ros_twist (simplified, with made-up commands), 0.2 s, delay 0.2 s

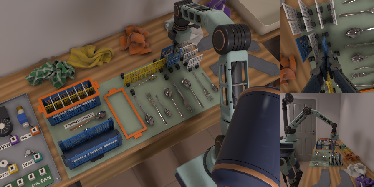R 594 -158 1005, 0 0 -100, -100 -3 0, 2. Base. Camera -107 456 2134, 44 -27 -86, -49 -87 2

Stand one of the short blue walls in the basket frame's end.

twist: {linear: {x: -0.005, y: 0.273, z: 0.081}, angular: {x: 0.01, y: 0.03, z: 0.61}}
gripper: {position: 0.000}
cmd_vel: {linear: {x: 0.000, y: 0.000}, angular: {z: 0.00}}
